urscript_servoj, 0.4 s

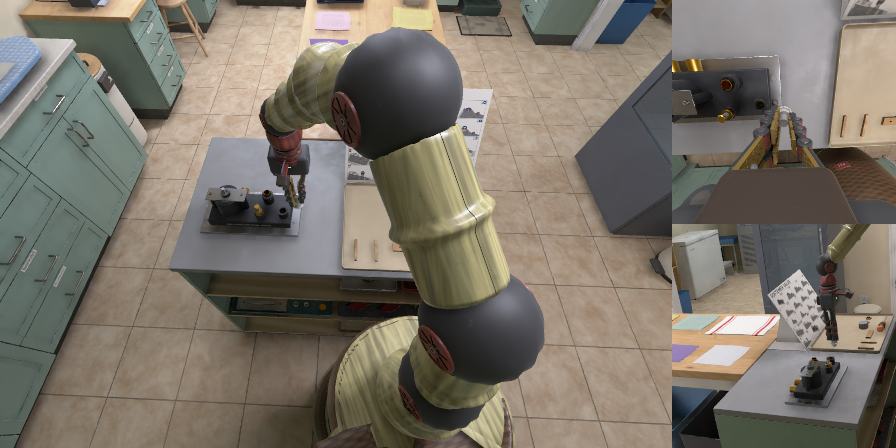R joints -11 10 31 92 -1 47 33, 568 103 142, -1 -1 -100, -36 -93 1, 12. Torso joints 266. Camera 42 171 861, 49 -17 -86, -32 -95 0
servoj([-0.1920, 0.1765, 0.5441, 1.6118, -0.0112, 0.8176, 0.5724])
rq_move(232)
set_torso([0.266])

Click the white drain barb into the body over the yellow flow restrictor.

servoj([-0.2590, 0.2624, 0.5374, 1.5326, 0.0021, 0.8098, 0.6296])
rq_move(255)
